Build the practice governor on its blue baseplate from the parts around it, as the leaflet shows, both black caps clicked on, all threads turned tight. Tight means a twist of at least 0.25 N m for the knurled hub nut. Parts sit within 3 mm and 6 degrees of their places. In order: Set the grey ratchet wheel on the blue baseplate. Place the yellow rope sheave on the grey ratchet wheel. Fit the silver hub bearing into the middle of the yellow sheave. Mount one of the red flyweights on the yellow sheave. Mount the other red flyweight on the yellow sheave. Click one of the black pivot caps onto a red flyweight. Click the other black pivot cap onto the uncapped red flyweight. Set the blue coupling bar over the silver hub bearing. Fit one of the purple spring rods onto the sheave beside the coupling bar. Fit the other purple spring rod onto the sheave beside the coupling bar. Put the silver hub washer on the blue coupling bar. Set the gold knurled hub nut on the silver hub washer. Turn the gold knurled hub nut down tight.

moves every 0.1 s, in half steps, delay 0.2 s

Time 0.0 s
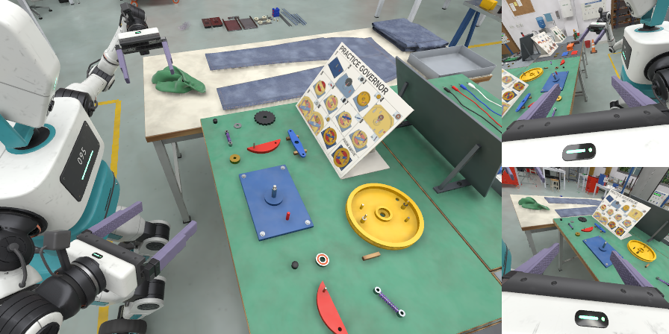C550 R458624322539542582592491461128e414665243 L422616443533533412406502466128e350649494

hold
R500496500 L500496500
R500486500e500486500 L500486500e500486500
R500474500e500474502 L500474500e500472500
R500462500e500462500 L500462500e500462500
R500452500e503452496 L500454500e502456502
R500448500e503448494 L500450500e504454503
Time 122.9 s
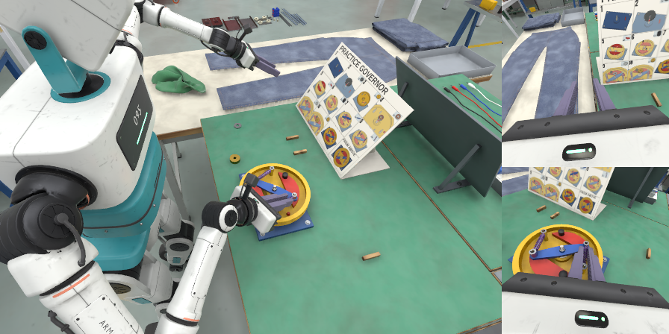C550 R529664359565556552564498423011e459646256 L527645501578558525530500405040e403583493

R498502498e438560559
Re476520524 L500500502
hold
hold
R500500500500500502500
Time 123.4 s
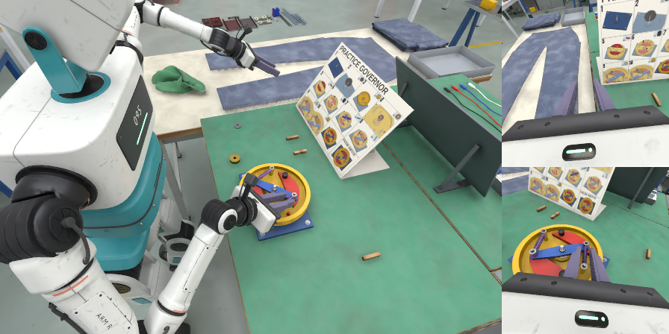C550 R529664359565555552564498423022e448658266 L527645501578558525530500405040e403583493

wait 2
R500500500
hold
R500498500 L498500498500500500513
R500488500 L493504493500502500500
R500472498 L484508483500504502500
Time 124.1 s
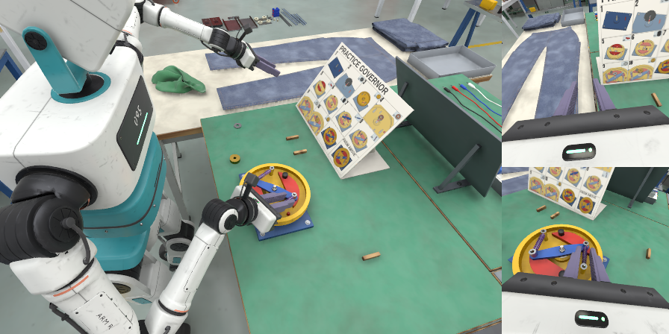C550 R529664359564556552564498423022e448658266 L527645501578558524530500405040e403583493

R502452488498502500500 L471514469500508502500
R502436472498504500500 L456520457500510502500
R507436446500504502500 L444524444498512502500
R511444421499504504500 L436528435498514502500
R511456405500504502500 L432532430500516502500
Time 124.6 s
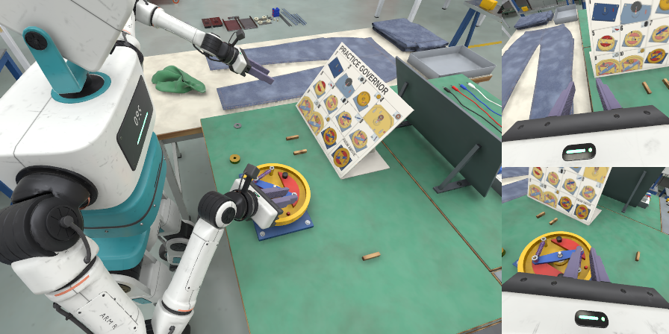C550 R530651352565556550562498422022e454654264 L517649491579559518523500403053e396580491

R512468399500504502500 L432534432499518504500e446510481
R513478397500504502500 L434536433499518504500e438522480
R515484397500504502500 L436540433499518504500e443530477
R515490395498504502500 L436544433499520506500e447524475
R515494393498504500500 L439546438499524506500e455520475
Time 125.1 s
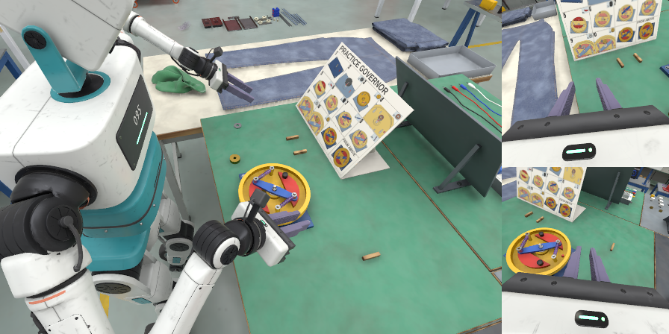C550 R533642324566558548559499420022e447642244 L499659472579561505507500400053e381584486

R515498393500504500500e441460454 L453548452499524504500e472512483
R513502397500506502500 L467544466499522504500e497504495
R512508411 L483532481499516504500e505494505
R510514427498504502500 L493520493499510504500e511498506
R506516450498506502500 L498510500e509496506
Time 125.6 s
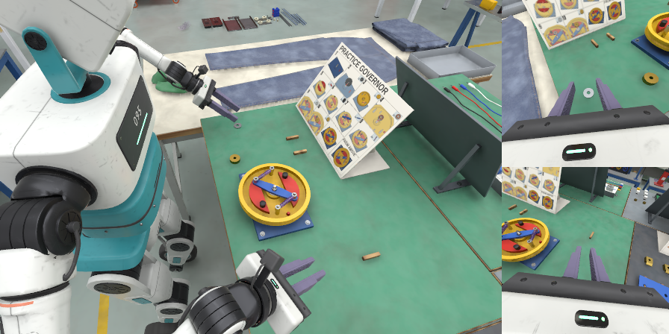C550 R537642294567559545557499418022e432632231 L488670460576564489486500401053e374587482

R504516472
R502510486500502502500
hold
hold
hold
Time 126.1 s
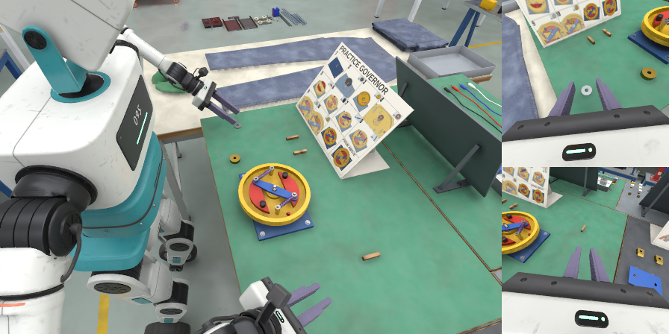C550 R538645289567560543555500416022e429631231 L487671460576564488485499401053e375587483

hold
L504506499
L511512498
Re502500500 L512522498e504538503
L512528500502500500500
L508528499
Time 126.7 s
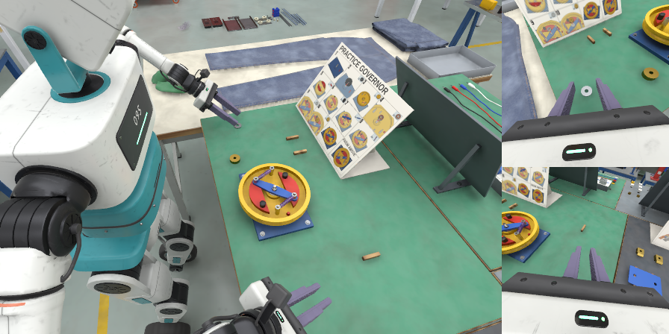C550 R538645289567560543555499416022e429631231 L489674460576564488485499401053e376591484

L504524499
L502516500e495524495
L500510500e489522492
Le493512495
Le500500500
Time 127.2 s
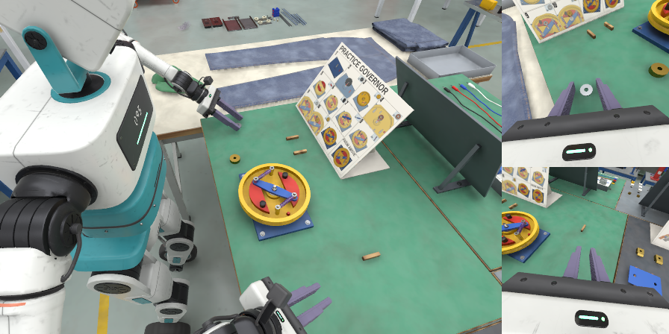C550 R538645289567560543555500416022e429631231 L491680460576564489485500401053e376599483

hold
hold
L500500502498498498473
hold
hold
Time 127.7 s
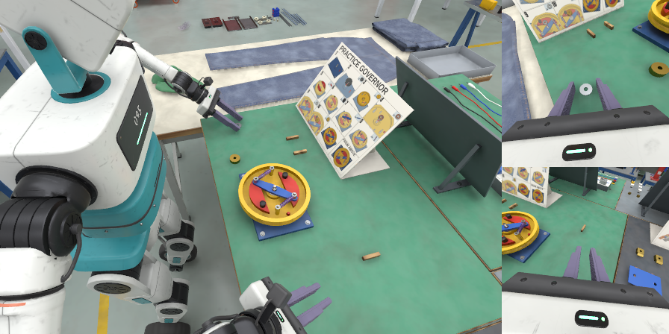C550 R538645289567560543555499416022e429631231 L491680460576564489486500401053e375600482

hold
hold
L498500500
hold
hold
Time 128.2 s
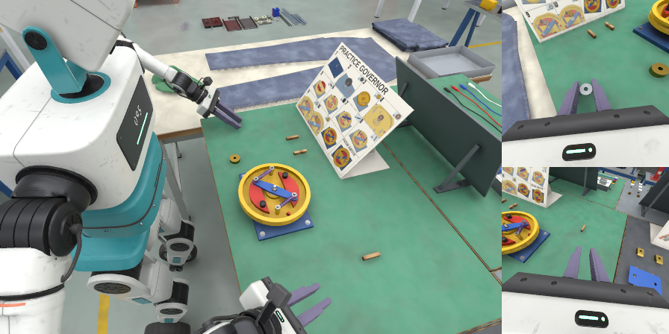C550 R538645289567560543555500416022e429631231 L490680460576564489486500401031e375600482

L500500500500500500490
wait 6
L500488500500502500500
L500476498500506500500
L502466490500514502500
L505458485500518500500
L510456473500520500504
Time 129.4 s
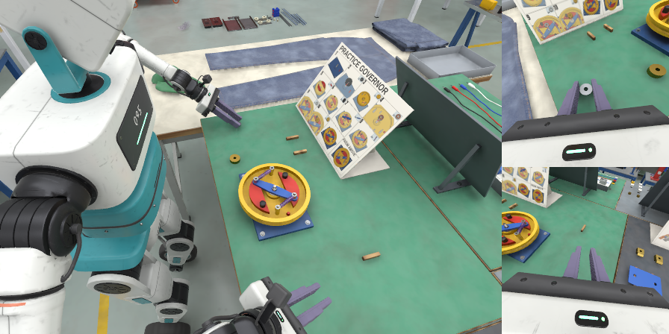C550 R538645289567560543555499416022e429631231 L490676459576564486483500402022e378592484

L510470477500514500500
hold
hold
L498500502500500500527
L491502505
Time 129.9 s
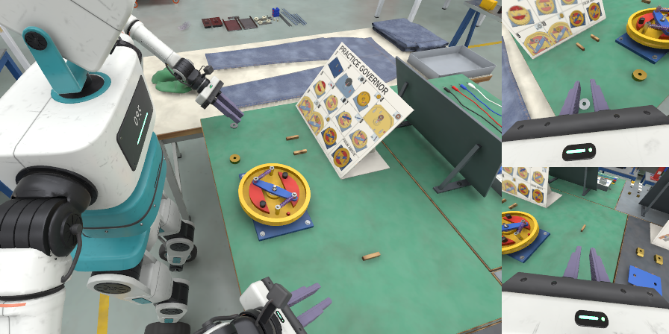C550 R538645289567560543555500416022e429631231 L492669455573564477471500404025e384581487

L484502512
L472504520
L466508525500498500500
L472510520
L482510511
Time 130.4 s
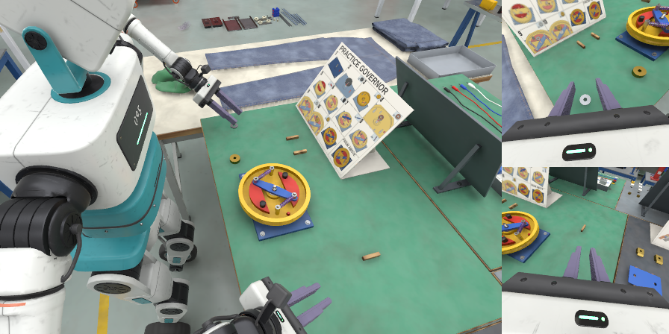C550 R538645289567560543555500416022e429631231 L487670458573564478471500404052e382576485

L491508505
hold
hold
hold
hold
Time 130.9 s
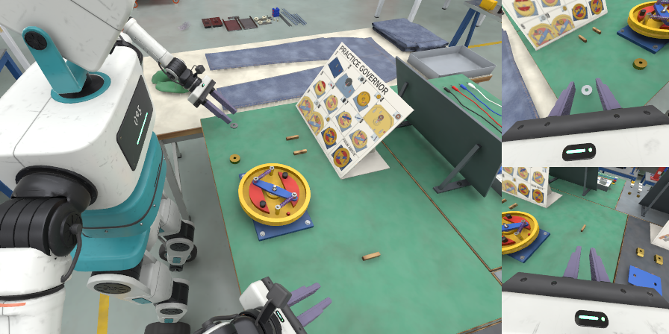C550 R538645289567560543555500416022e429631231 L484671460573564478472500404052e381576485

L504506499
L509512497
L513520496
L511528496502498500500
L508528499
L504524501
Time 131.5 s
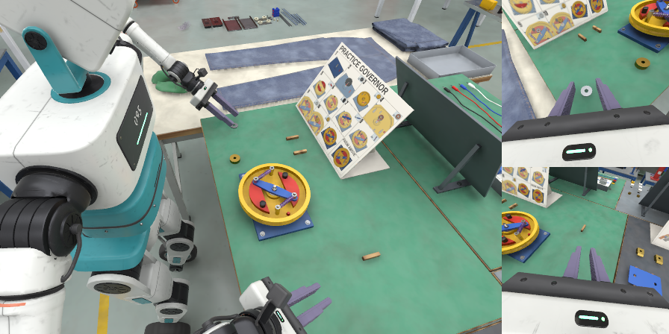C550 R538645289567560543555500416022e429631231 L486676459573564479472500404052e381583486

L500518500500500500500
L500510500
hold
hold
hold
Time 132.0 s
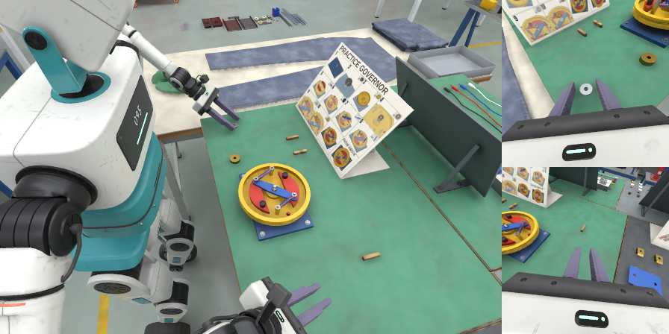C550 R538645289567560543555500416022e429631231 L487680460574564479473500404052e381588486

L498502500500502500476
hold
hold
hold
hold
hold
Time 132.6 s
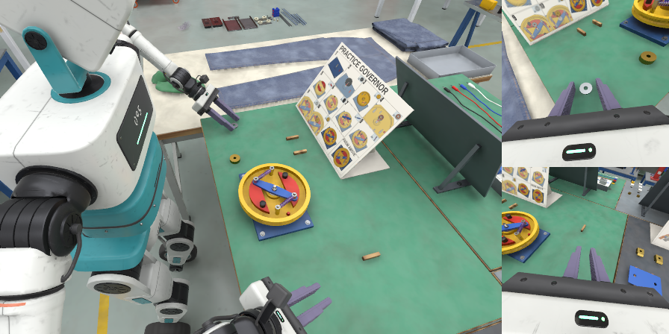C550 R538645289567560543555500416022e429631231 L486680460574564479472500404032e381587486

hold
L500494500500500500495
L500488500
L500478498500504500500
L501470496500508500500
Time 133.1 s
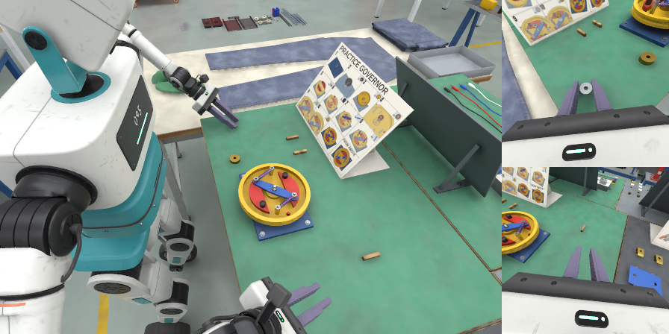C550 R538645289567560543555500416022e429631231 L486679459573564479472500404031e381586486

L504462486500512500500
L510454475500514500500
L517452458500518500500
L521454445500518500500
L528456429498520500500
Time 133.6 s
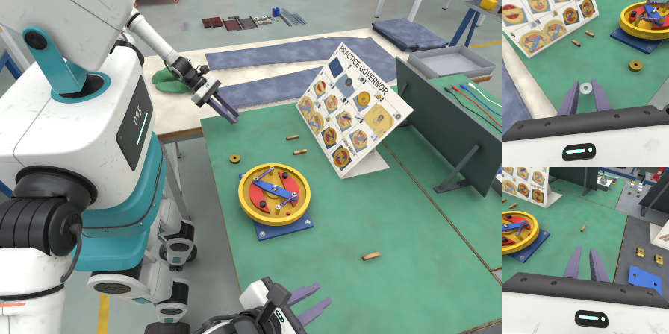C550 R538645289567560543554499416022e429631231 L488668454570565470460501408031e391570487

L531458420498520498500
L533466410500520498500
L535470408500518498500
L537476407498518500500
L538480405498518500500
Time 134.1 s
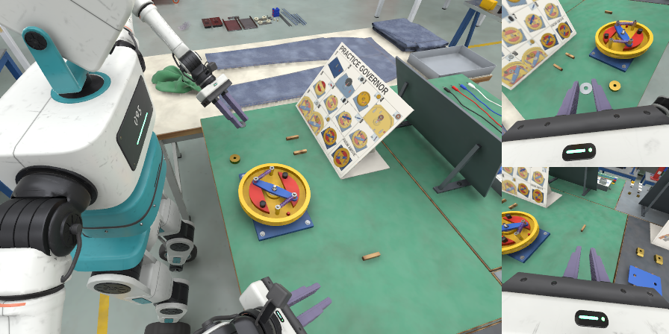C550 R538645289567560543554499416022e429631231 L498657429563565457443500418031e404567490

L538484405500518498500
L539486409500516498500
L536490417500514500500
L533492420498514500500e547674483
L534494414498516498500e569650462
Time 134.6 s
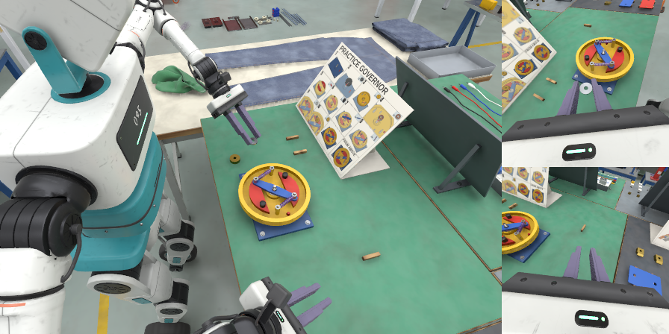C550 R538645289567560543555499416022e429631231 L508654404555565447431500428031e418598495

L535498406500518498500
L536504402500520500500
L536506402500522500500
L531512410500524500500
L526518425500526500500
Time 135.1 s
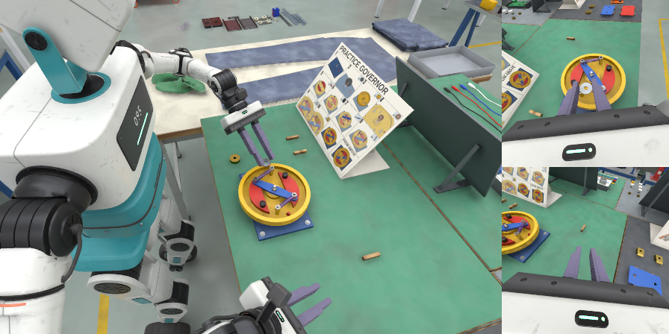C550 R538645289567560543554499416022e429631231 L517654380545565438420500441031e442631479

L518518450500524498500
L508514477498516498500
L501510492498508500500
L500510500
hold
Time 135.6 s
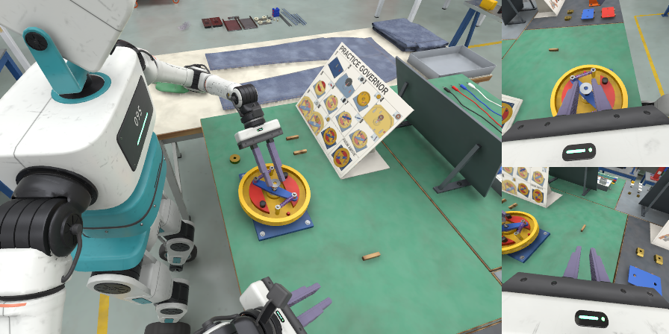C550 R538645289567560543555499416022e429631231 L521658368534564431410500456031e452635470

L500504502
hold
L500500500
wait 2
L500500500
L500502500502502500500
L502506500
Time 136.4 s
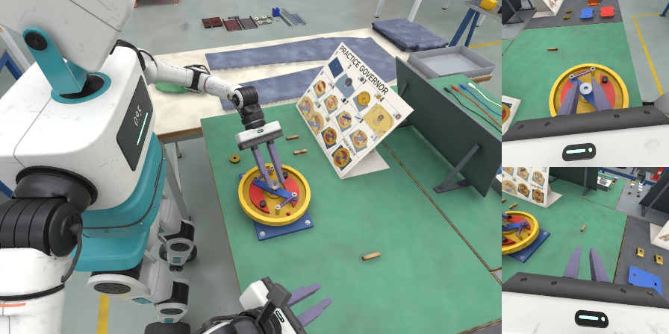C550 R538645289567560543555500416022e429631231 L521659369534564431410500456031e451636471

L502508500
L500510500
L498510500
L500510500
L500510502
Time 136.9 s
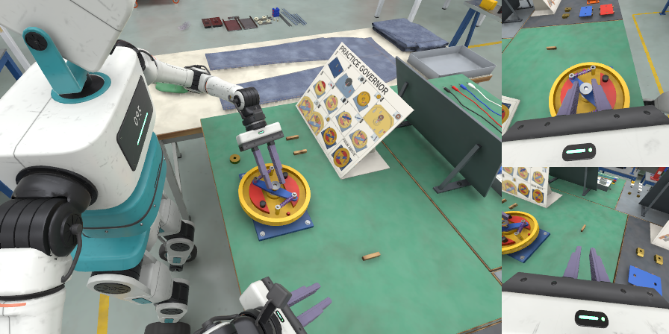C550 R538645289567560543555500416022e429631231 L521661369533565431410500457031e451636470

L500510500
L500512500
L500508500
L500504500
hold
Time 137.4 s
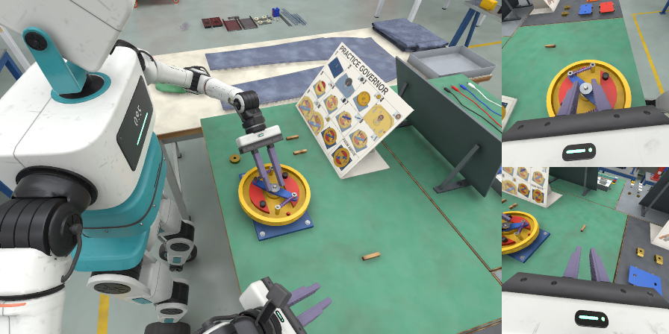C550 R538645289567560543555500416022e429631231 L521664369533565431410500457031e450637470

hold
L500502500500500500510
L500500500
hold
hold
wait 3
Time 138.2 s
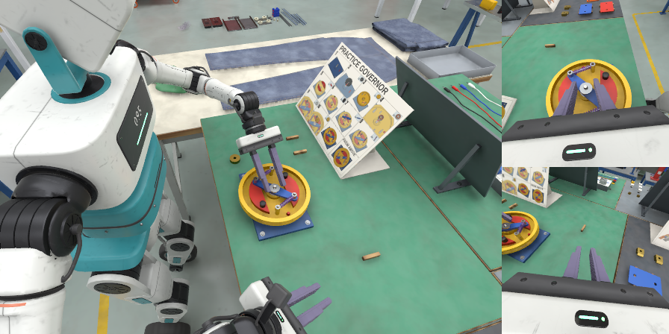C550 R538645289567560543555500416022e429631231 L521664369533565431410501457041e450637470

hold
L500488500
L497474504500500500517
L487460520
L472454538
L454464559
L443480576
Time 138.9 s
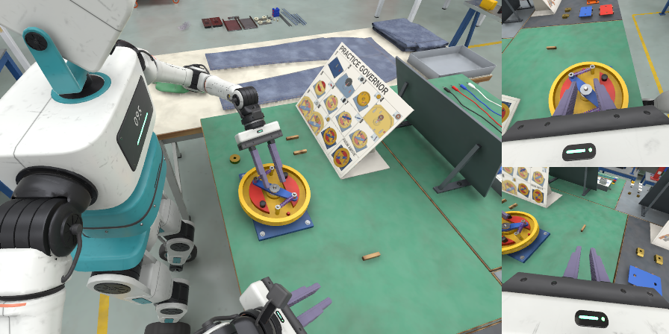C550 R538645289567560543555500416022e429631231 L519658372533565431410501457041e448633475

L438492583
L436502585
L436512585498500502500
L436520581
L439532575500502500500
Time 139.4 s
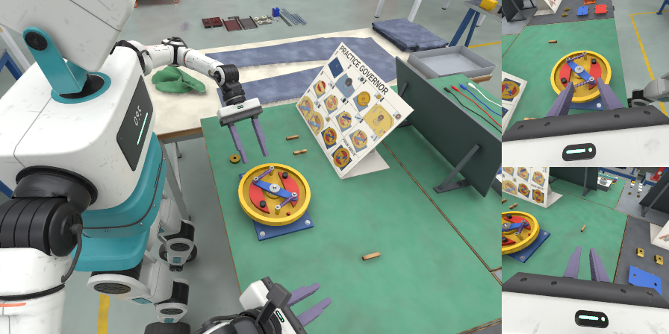C550 R538645289567560543555500416022e429631231 L501655396533564431410500456058e423608493

L448542573e465372501
L464550561e481444495
L475552543500500500500
L482546523
L491532509500500500500
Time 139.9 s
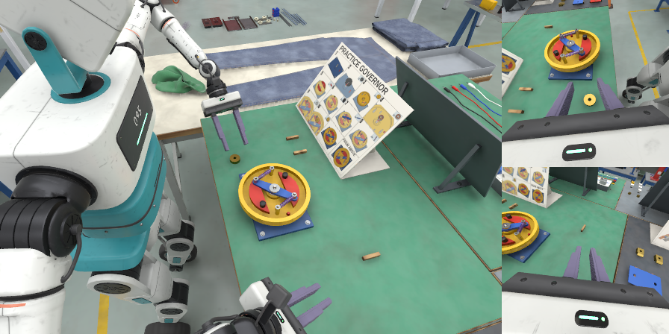C550 R538645289567560543555500416022e429631231 L488667413533564431410500457058e414581494

L496518501
hold
hold
hold
hold
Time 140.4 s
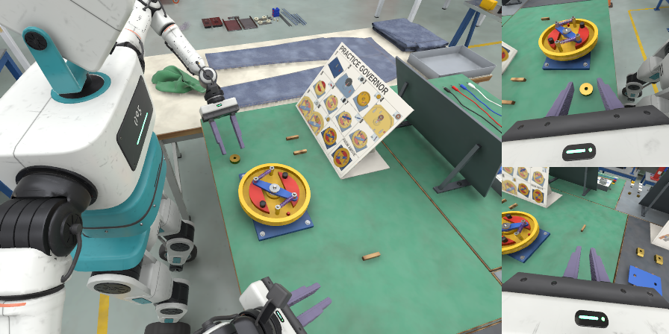C550 R538645289567560543555500416022e429631231 L487671414533564431410500456058e414584495

L503504496
L505512493
L506522491
L506528491
L505528493
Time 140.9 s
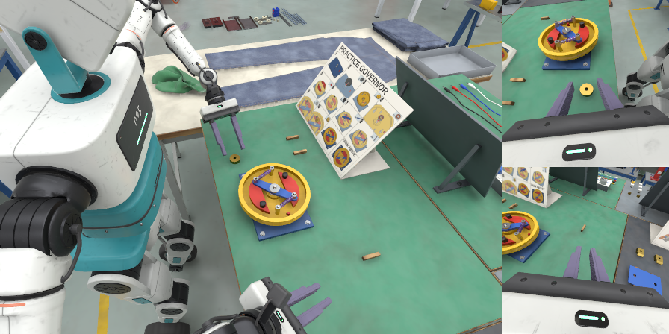C550 R538645289567560543555500416022e429631231 L488673413533564431410500457058e415587495

L503524496500500500460
L500516500500500500460
L498510500500500500460
L500504502502500500460
L500502502502500500490
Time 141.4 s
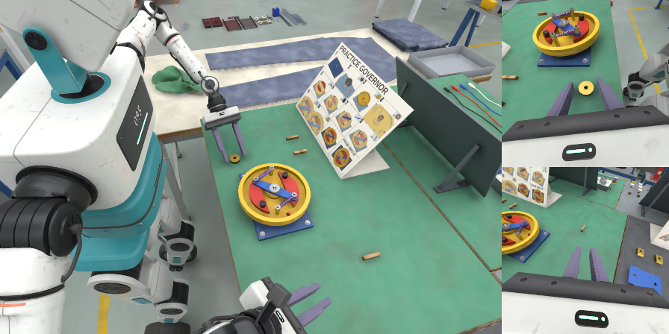C550 R538645289567560543555499416022e429631231 L488679411533564431410500457037e416593495

L500502502500500500490
L500502502500500500490
hold
hold
hold
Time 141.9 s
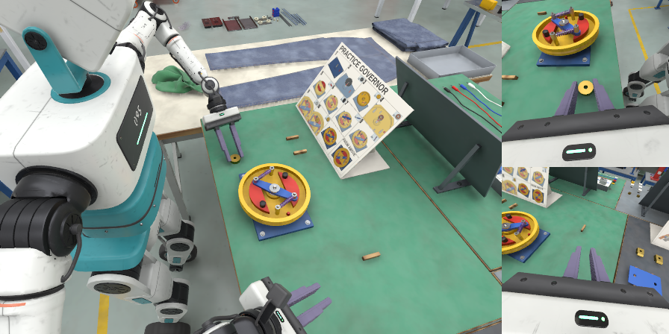C550 R538645289567560543555500416022e429631231 L488679412533564431410500457037e416593495

hold
L500490500
L500472498500502500500
L506448491498508500500
L513434482498512500500
L526428464500514500500
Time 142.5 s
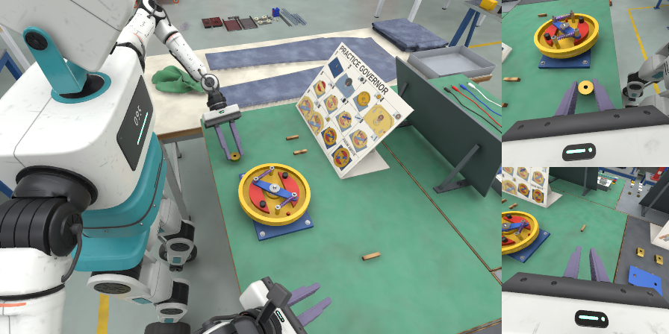C550 R538645289567560543555500416022e429631231 L489673411531564430409500459037e416590495

L537428445500516500500
L549440435500516500500
L556454428498514500500
L559468422498514500500e594606458
L560478418500514498500
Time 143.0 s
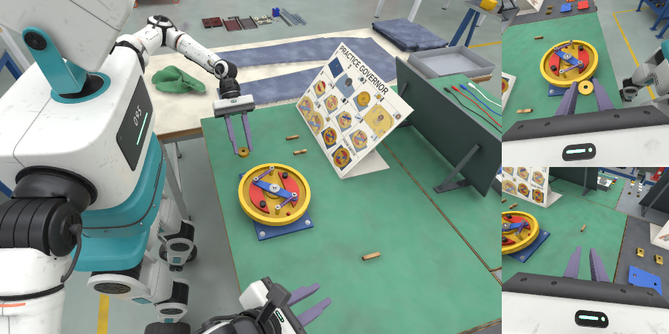C550 R538645289567560543554499416022e429631231 L500656396520564426404499473037e426610492

L560488416500514498500
L560496418498516500500
L554506426498518500500
L546516439500518498500
L529520460500514498500
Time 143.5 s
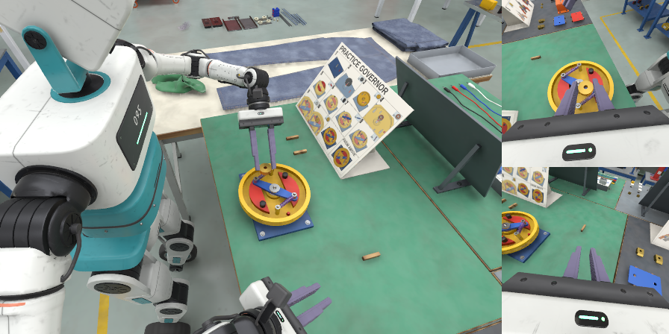C550 R538645289567560543554499416022e429631231 L516654374508564424401499489037e455628474

L511518482500510498500
L503514494
L502510500
L500506500
hold
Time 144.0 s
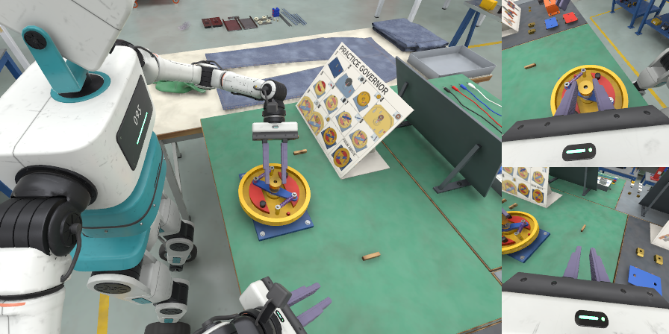C550 R538645289567560543555499416022e429631231 L520658368503564423400500497037e462630467

hold
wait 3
L500502502500500502500
L500504502
L500506500
L500508500
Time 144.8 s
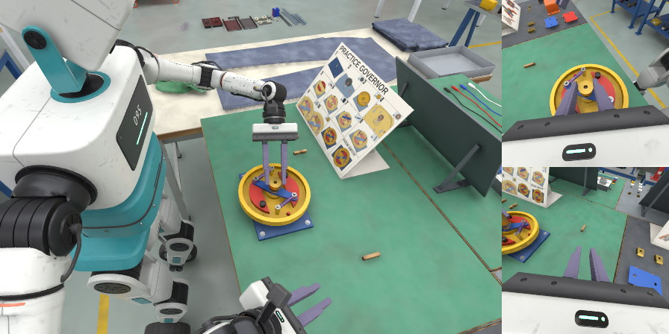C550 R538645289567560543555500416022e429631231 L520659369502564423400499497037e461630467

L500510500
hold
hold
L500502500500500500512
L500500500
hold
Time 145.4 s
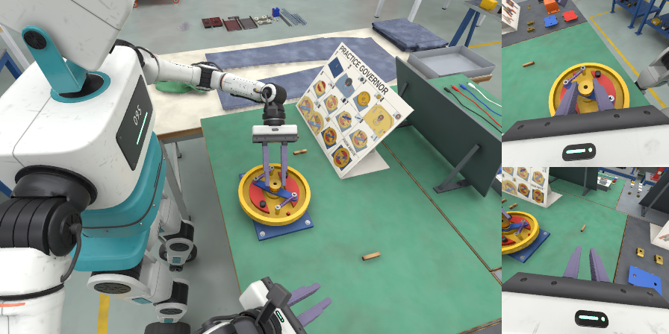C550 R538645289567560543555499416022e429631231 L520661369502564423400500497037e461631467

L500498500
L500498500
hold
L500500500504498501500
L500500500508496499500
